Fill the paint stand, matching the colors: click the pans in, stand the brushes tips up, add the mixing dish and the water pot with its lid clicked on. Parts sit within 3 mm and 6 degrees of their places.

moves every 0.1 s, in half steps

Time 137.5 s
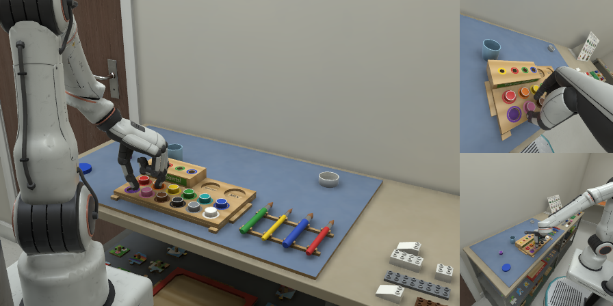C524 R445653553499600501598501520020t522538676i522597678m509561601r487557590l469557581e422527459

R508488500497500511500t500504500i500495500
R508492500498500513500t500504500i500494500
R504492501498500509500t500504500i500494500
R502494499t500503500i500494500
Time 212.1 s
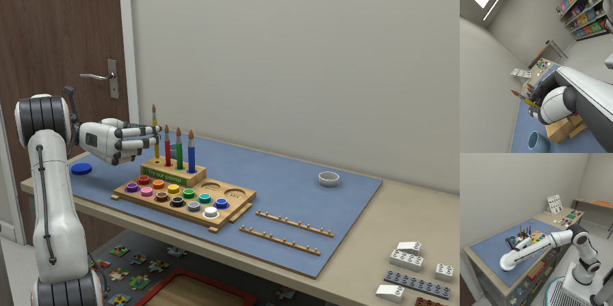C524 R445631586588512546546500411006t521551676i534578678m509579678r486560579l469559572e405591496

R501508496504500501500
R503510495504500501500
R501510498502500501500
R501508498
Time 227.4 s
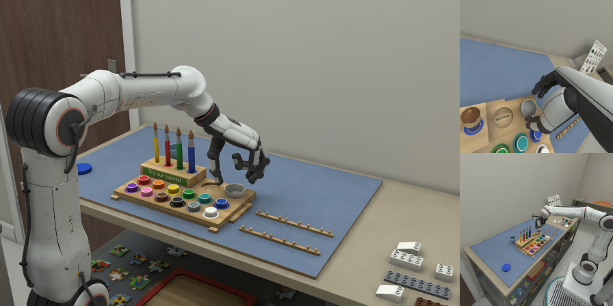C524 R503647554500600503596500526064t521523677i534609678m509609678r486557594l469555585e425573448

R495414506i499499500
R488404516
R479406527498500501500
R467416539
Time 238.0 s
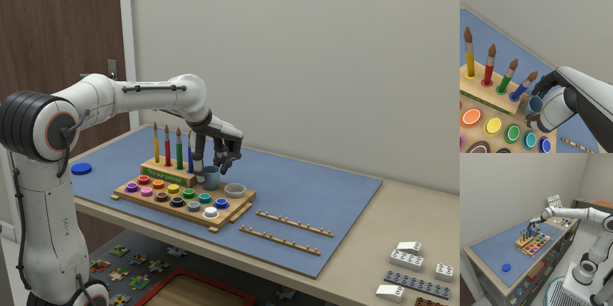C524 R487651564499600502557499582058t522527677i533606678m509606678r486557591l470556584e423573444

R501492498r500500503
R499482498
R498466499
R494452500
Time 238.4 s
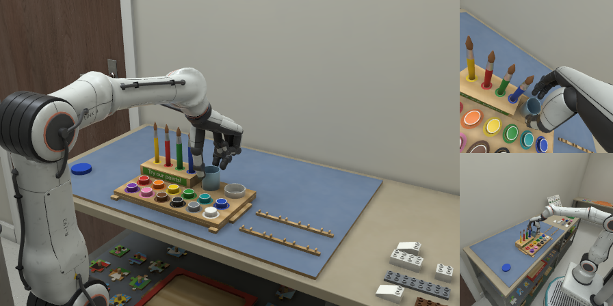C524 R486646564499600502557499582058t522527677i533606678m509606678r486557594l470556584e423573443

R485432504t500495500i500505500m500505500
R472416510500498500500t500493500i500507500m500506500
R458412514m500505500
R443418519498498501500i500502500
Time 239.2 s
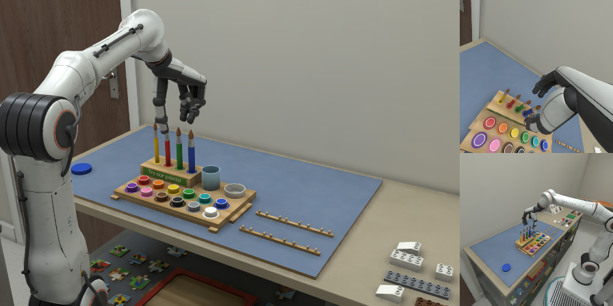C524 R461617573500600502556498583071t521520677i533612678m509612678r486557594l470556584e423573443

R405478532
R405488532
R403498532501496502500
R403506532500496500500
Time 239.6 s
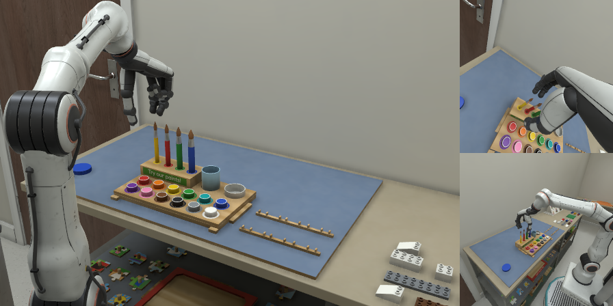C524 R440615581501600502554498584071t521520677i533612678m509612678r486557594l470556584e424573447

R405512532
R405520532501496502500
R407528531
R413534530
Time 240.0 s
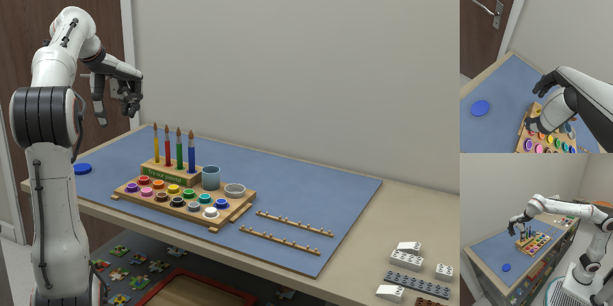C524 R419620588501600502553498585071t521520677i533612678m509612678r486557594l470556584e422573455

R413542530500498500500
R416548526500496500500
R422558525
R429564523501498502500
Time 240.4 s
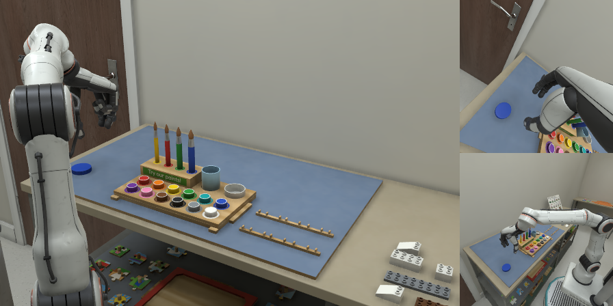C524 R401631594502600501551498586071t521520677i533612678m509612678r486557594l470556584e418575463

R439574520
R450582515501498502500
R464580511
R481566506
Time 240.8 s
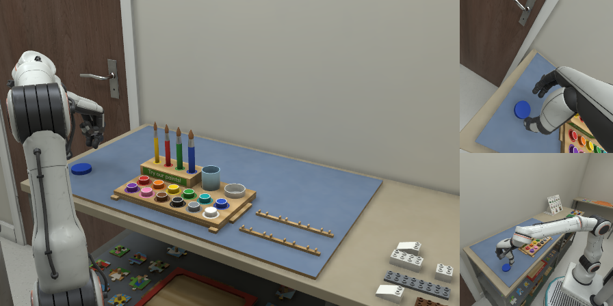C524 R390649598502600501551499586071t521520677i533612678m509612678r486557594l470556584e414577470

R492548500
R499530498
R501516498
R502506499
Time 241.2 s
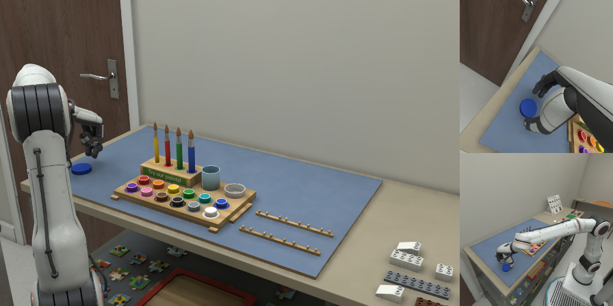C524 R389655598501600501550499586071t521520677i533612678m509612678r486557594l470556584e414577471

R502502499
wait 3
R501498498
hold
R501504498
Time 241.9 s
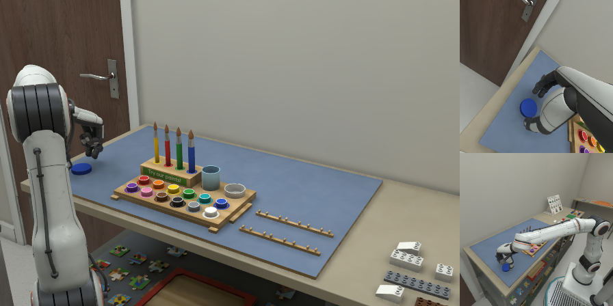C524 R389655598501600501551499586071t521520677i533612678m509612678r486557594l470556584e414577471

R502512499
R502518501
R502522499
R501520498
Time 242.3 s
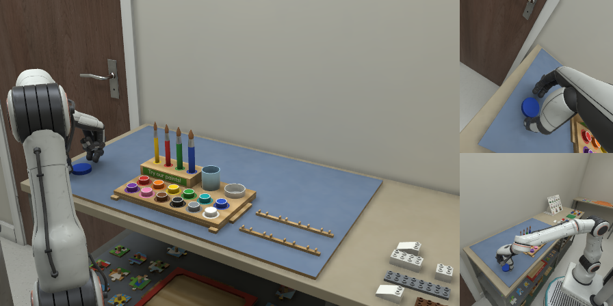C524 R390659599501600501550499586071t521520677i533612678m509612678r486557594l470556584e413578472

R502514499t500504500i500497500m500497500
R502508499t500506500i500495500m500495500
R501504498i500495500m500495500
R501504498t500505500i500495500m500495500
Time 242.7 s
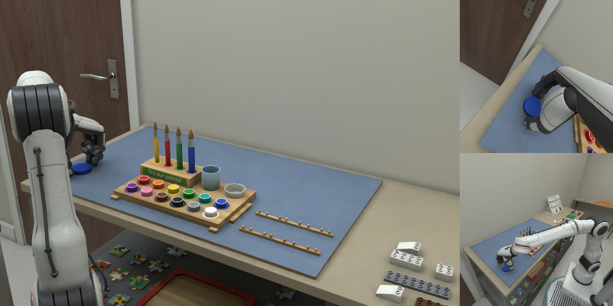C524 R390662599501600501550499586065t521522677i533608678m509608678r486557594l470556584e413578472

Rt500505500i500495500m500495500
Rt500505500i500495500m500495500
Rt500506500i500495500m500495500
Ri500495500m500495500
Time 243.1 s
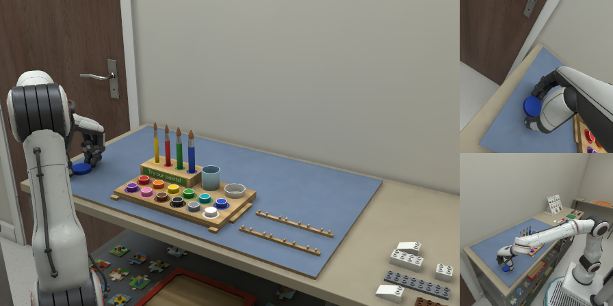C524 R389662599500600501550499586057t521523677i533602678m509602678r486557594l470556584e413578472

Rt500507499i500495500m500495500
Rt500508499i500495500m500495500
Rt500503499i500495500m500495500
Rt500507499i500499499m500499499
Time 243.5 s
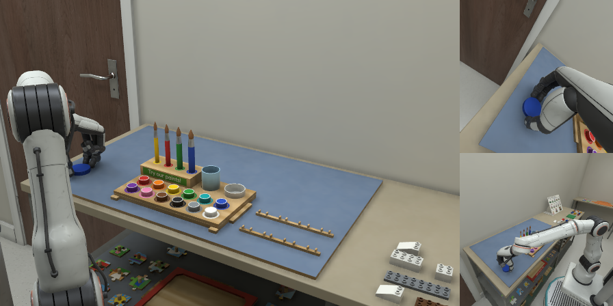C524 R390662599500600501550499586052t521522677i534596678m509596678r486557594l470556584e413578472

Rt501514498i500498499m500497498r500501497l500500497
Rt501520498i499496499m500495498r500500496l501500496
Rt501520497i499494499r500500496
R504502499m500493498r500500496l501501496
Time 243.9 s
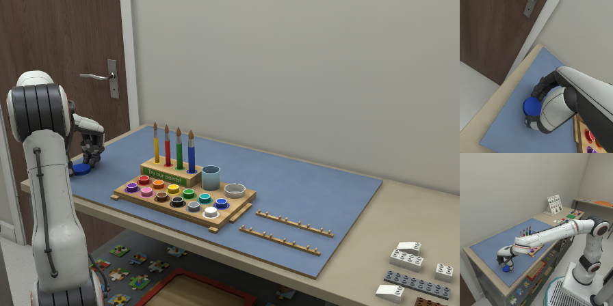C524 R389662599500600501550499586050t521525677i534597678m509597678r486557590l470556581e413578472

R504496499i499492499r500500496
R504486499r500501496l501501497
R503468497i499492498r500501496l500501497
R509450495
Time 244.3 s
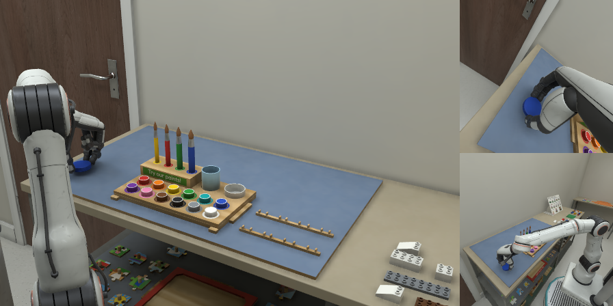C524 R390657599501600501550499586050t521526677i534597678m509597678r486558584l470558576e414578472

R521426492m500492498r500501496l500501497
R533410486501500502500
R546406480501500504500r499501497l500501497
R558412477501500504500
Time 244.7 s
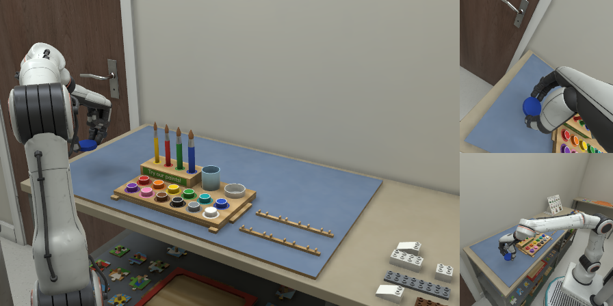C524 R398639595499600502551499586050t521526677i534597678m509597678r486559581l469559573e417575466

R564418477503500503500r499502498l500501499
R568424476503500503500
R575430472501500504500
R579434471501500504500
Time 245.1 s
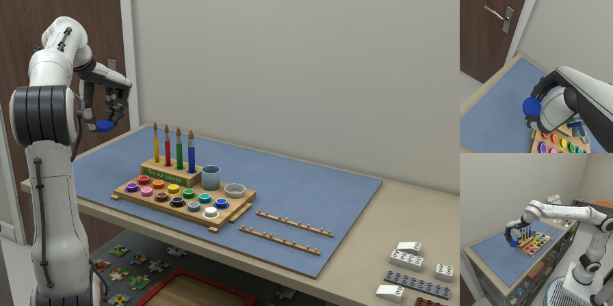C524 R414623590496600504550499586050t521526677i534597678m509597678r485560580l469560572e421574457

R581440470504502505500
R584444467504502505500
R588448466501500504500
R589452468501500504500
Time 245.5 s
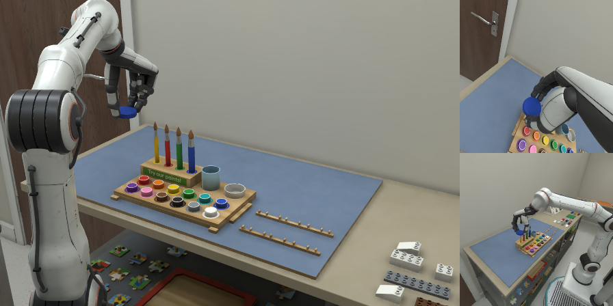C524 R432611583492599506551499586050t521526677i534597678m509597678r485560580l469560572e424573449

R592458467503500503500
R594462466503500503500
R596468464504500505500
R596474464
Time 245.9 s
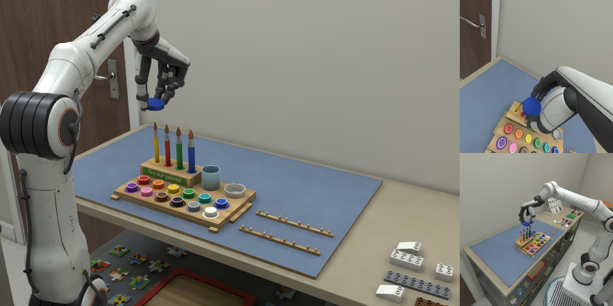C524 R453603576487599509550499586050t521526677i534597678m509597678r485560580l469560572e424573445

R600482463503502503500
R600490465503502503500
R600506465501500504500
R596520466501500504500
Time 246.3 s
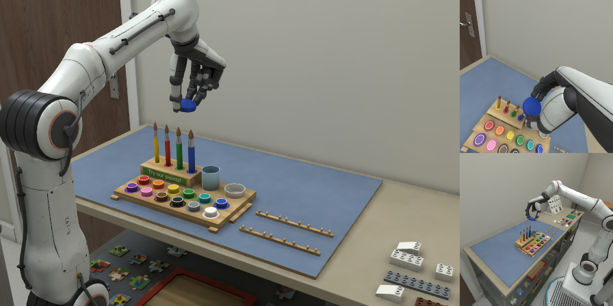C524 R474603568484598510550499586050t521526677i534597678m509597678r485560580l469560572e424573445

R581538470
R566552475502502501500
R544572481
R528584488
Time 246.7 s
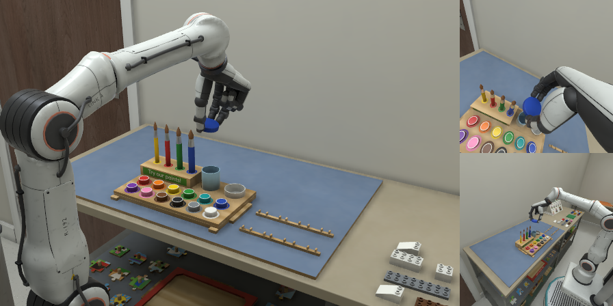C524 R487616564482598512551499586050t521526677i534597678m509597678r485560580l469560572e424573445

R511594495
R503598497
R499584498
R498562499
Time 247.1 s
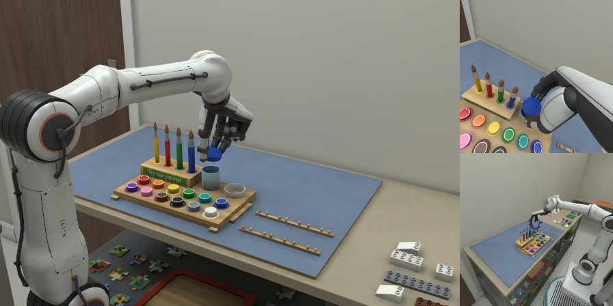C524 R488636564482598511551499586050t521526677i534597678m509597678r485560580l469560572e423573444

R498540499
R499524498
R499512498
R499504498
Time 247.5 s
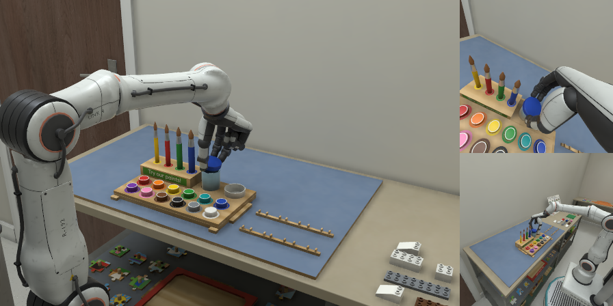C524 R488641564483598511551499586050t521526677i534597678m509597678r485560580l469560572e423573444

hold
R499500498
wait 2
R502502499
R504508501
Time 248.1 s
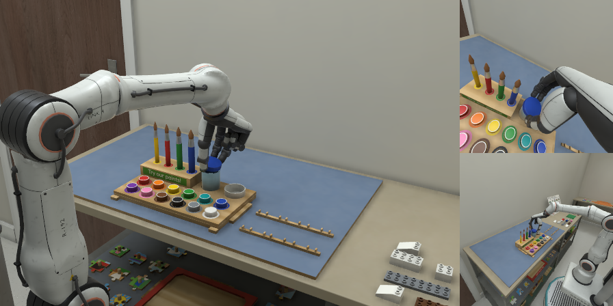C524 R488641564483598511551499586050t521526677i534597678m509597678r485560580l469560572e423573444

R504510501
R504510501
R502508499
R500508500
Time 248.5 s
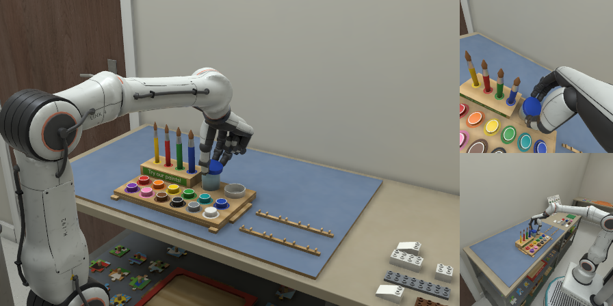C524 R489644564483598511551499586050t521526677i534597678m509597678r485560580l469560572e424573445

R496504501
R492502502499500498500t502517498i499492498m499491497r500501499
R492500502496500493500
R492500502492500486500
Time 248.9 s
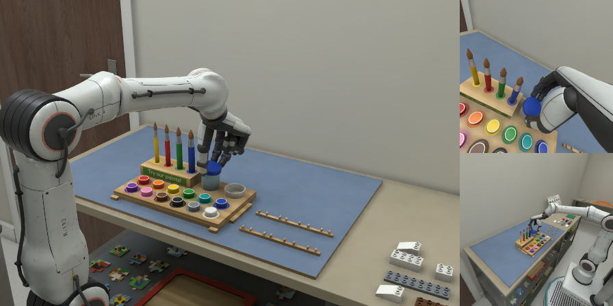C524 R488645564486599509551499586050t522526677i534597678m509597678r486561579l469560572e423573445

R492502502489500482500
R494502502488500481500
R497504503491500484500
R496502501495500489500
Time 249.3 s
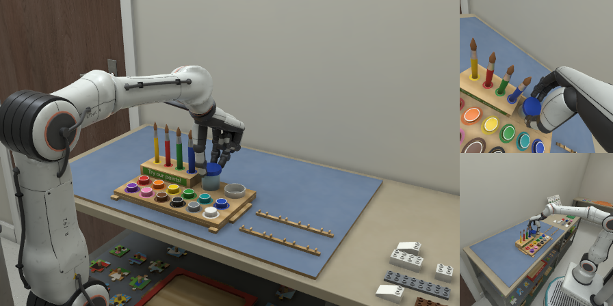C524 R487646565499600502551499586050t522526677i534597678m508596678r486561579l469560572e423573444

R498502499496500495500
hold
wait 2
Rt500509499i500496499m500496499
Rt501500500i500499500m500499500
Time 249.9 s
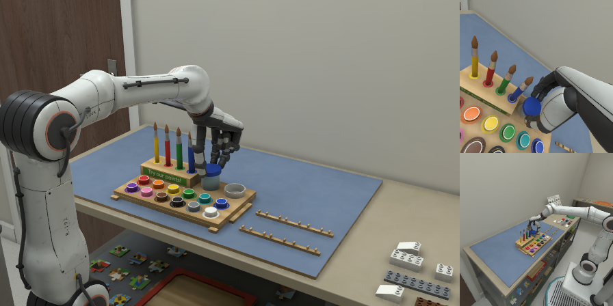C524 R487646565500600501551499586050t522525677i534597678m508597678r486561579l469560572e423573444

Rt500499500i500501500m500501500
Rt500499500i500502500m500502500
Rt500499500i500503500m500503500
Rt500498500i500503500m500503500
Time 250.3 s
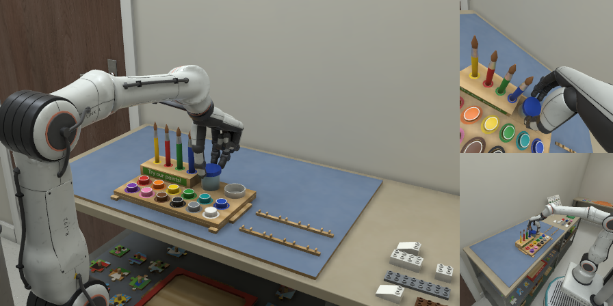C524 R487646565500600501551499586055t522523677i534599678m509599678r486561579l469560572e423573444

Rt500495500i500509500m500510500r500498505l501498504
Rt499498500l500498504
Rt499502500r500496506l501497508
Ri500502500r500498507l500499505
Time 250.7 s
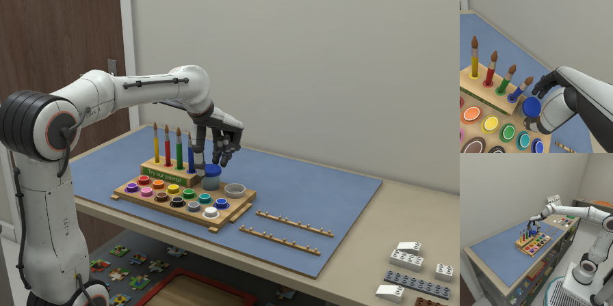C524 R487646565500600501551499586066t522521677i534608678m509609678r486558585l469557577e423573444

Rr500499506l500500504
Rr500501505l501500502
R500498500t500501500r500500503l501500502
Rr500500503l501500502
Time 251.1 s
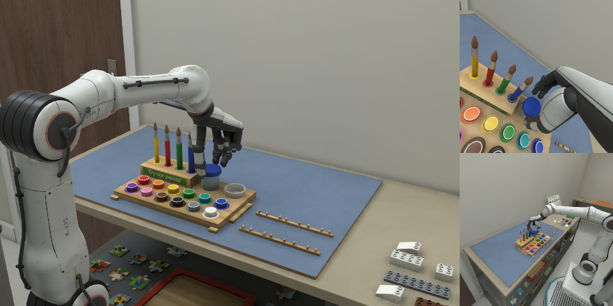C524 R487646565500600501551499586064t521523677i534609678m509609678r486557592l469556582e423573444

R499492498l500500502
R499486498
R501482498l501499501
R501484496l501499501
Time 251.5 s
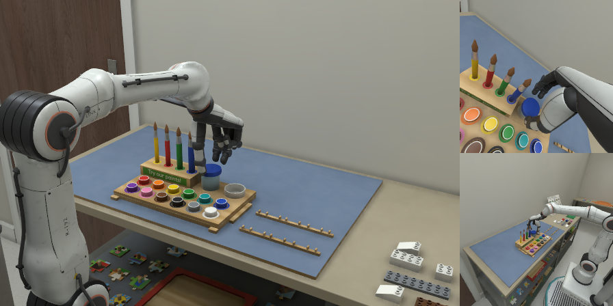C524 R487643565500600501551499586064t521523677i534609678m509609678r486557594l469556584e423573444

R501488496498500501500t500507500i500494500m500494500
R501490498t500512500i500489500m500488500
R500492500t500513500i500488500m500488500
Rt500512500i500488500m500487500
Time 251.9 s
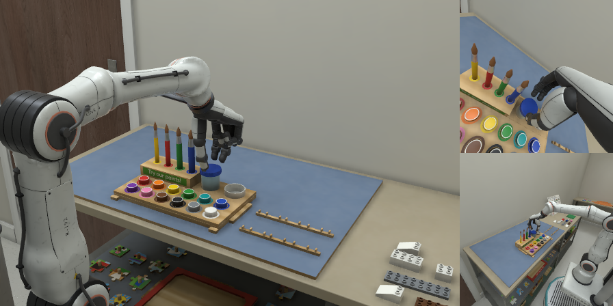C524 R487641564500600500551500586043t521534677i534599678m509598678r486557594l470555585e423573444

Rt500511500i500488500m500487500
Rt500511500i500488500m500487500
R499498498t500510500i500494500m500494500
Rt500505500i499495500m500496500
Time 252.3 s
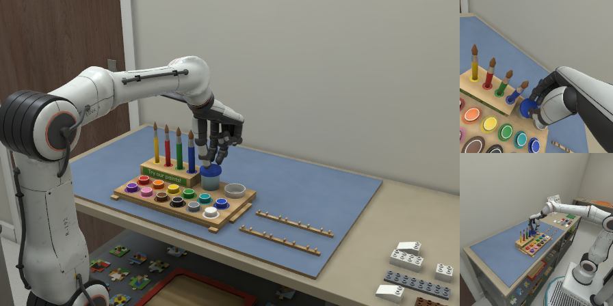C524 R487641564500600500551500586015t522548677i534585678m509583678r486557594l470555585e423573444

Rt500503499m500497499
Ri500498500m500499500
hold
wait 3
R499502498
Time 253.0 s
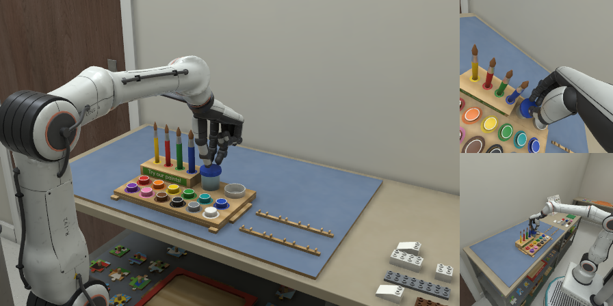C524 R487641564500600500551500586010t522551676i534582678m509582678r486557594l470555585e423573444

hold
R502504499
R502504499
R499510498
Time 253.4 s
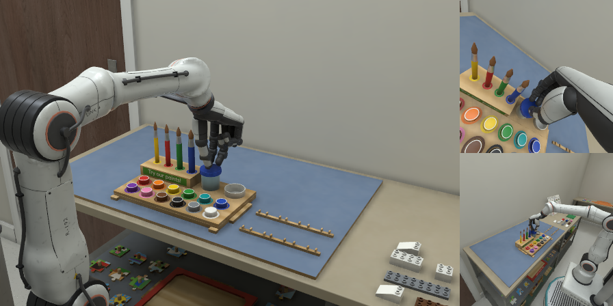C524 R487642564500600500551500586010t522551676i534582678m509582678r486557594l470555585e423573444

R499512498
R499516498
R499524498m501500500
R499530498
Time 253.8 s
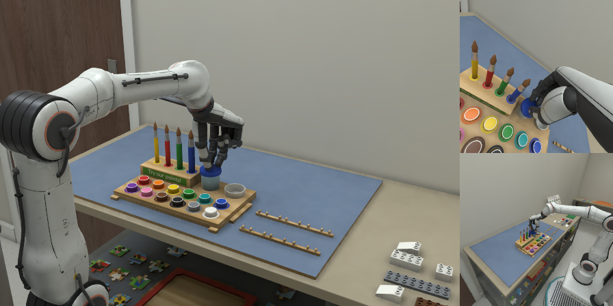C524 R487643564500600501551499586010t522551676i534582678m509581678r486557594l470555585e423573444

R499534498t499500501
R499536498m500501500
Ri500501500
Rt499500500m500502500
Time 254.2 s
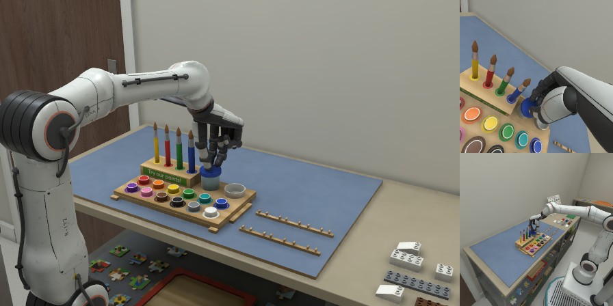C524 R487643564500600501551500586009t521551677i534582678m509582678r486557594l470555585e423573444

Rm500501500
hold
R501522498t499493500i500506500m500506500
R502496493t499486500i500514500m499514500
R505472482t500477501i500521500m499521500
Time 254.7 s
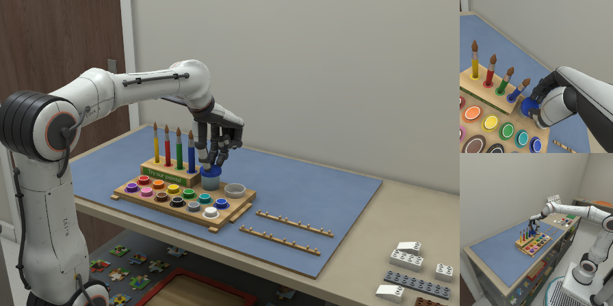C524 R487643564499600499551501586029t521542676i534592678m509592677r486557594l470555585e423573444

R510452470t500475500i500523500m499520500
R514438454t501486500i500513500m500512500
R516430441t500496500i500504501m501504501
R518422432
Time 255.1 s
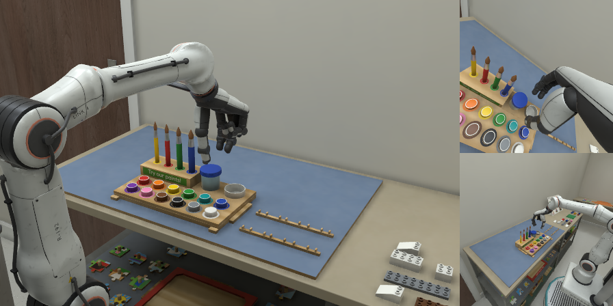C524 R490629553500600500551500586062t521525677i534608678m509608678r486557594l470555585e419573439

R519422428m500499500
R516434435
R514448448
R512462461
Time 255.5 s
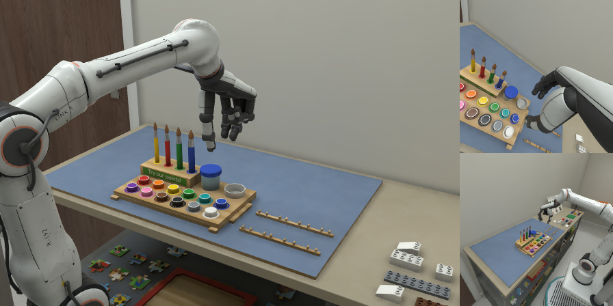C524 R493615540500600501551499586060t521525677i533607679m509607678r486557594l470555585e414574434

R507476475498498501500
R504488486
R502492493
R501496496
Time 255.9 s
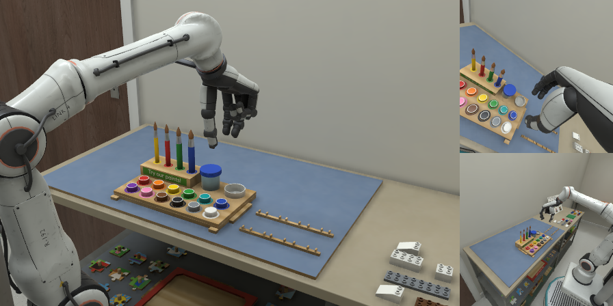C524 R494613537500600500550500586060t521525677i533607679m509607678r486557594l470555585e413574434

hold
hold
hold
R500500500
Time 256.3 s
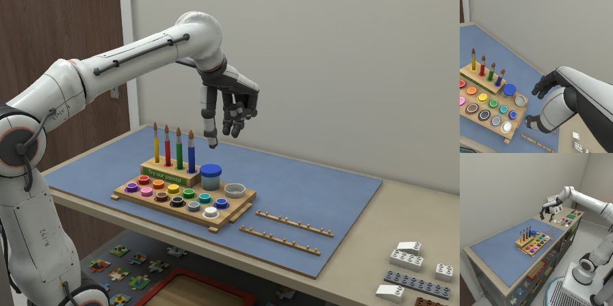C524 R494613537500600500550500586060t521525677i533607679m509607678r486557594l470555585e413574434

hold
R500500500
hold
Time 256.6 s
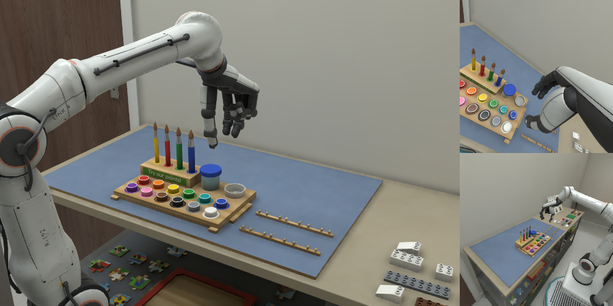C524 R494613537500600500550500586060t521525677i533607679m509607678r486557594l470555585e413574434

R500500500
hold
R500500500
done
